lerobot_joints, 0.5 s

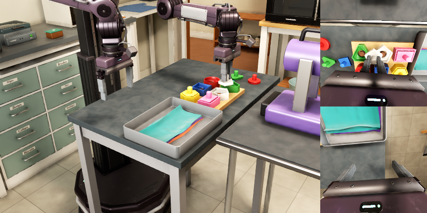R joints 65 47 -91 101 -73 -20 126, 417 -197 135, 0 0 -100, 26 -97 0, 110. L joints 16 0 8 77 -50 -93 53, 513 214 93, 0 0 -100, 19 -98 0, 17. Torso joints 907. Base. Camera 1307 -673 570, -72 52 -45, 60 80 -5
{"right_j1.pos": 65.1, "right_j2.pos": 47.0, "right_j3.pos": -91.2, "right_j4.pos": 100.9, "right_j5.pos": -73.5, "right_j6.pos": -20.2, "right_j7.pos": 126.3, "right_grip.pos": 100, "left_j1.pos": 15.5, "left_j2.pos": -0.2, "left_j3.pos": 8.1, "left_j4.pos": 76.9, "left_j5.pos": -50.0, "left_j6.pos": -92.9, "left_j7.pos": 52.9, "left_grip.pos": 15, "t1.pos": 907.0, "forward.pos": 0.0, "left.pos": 0.0, "turn_left.pos": 0.0}

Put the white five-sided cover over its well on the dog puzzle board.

{"right_j1.pos": 65.1, "right_j2.pos": 47.0, "right_j3.pos": -91.2, "right_j4.pos": 100.9, "right_j5.pos": -73.5, "right_j6.pos": -20.2, "right_j7.pos": 126.3, "right_grip.pos": 100, "left_j1.pos": 16.4, "left_j2.pos": 0.2, "left_j3.pos": 1.4, "left_j4.pos": 74.1, "left_j5.pos": -47.3, "left_j6.pos": -90.4, "left_j7.pos": 54.5, "left_grip.pos": 13, "t1.pos": 907.1, "forward.pos": 0.0, "left.pos": 0.0, "turn_left.pos": 0.0}
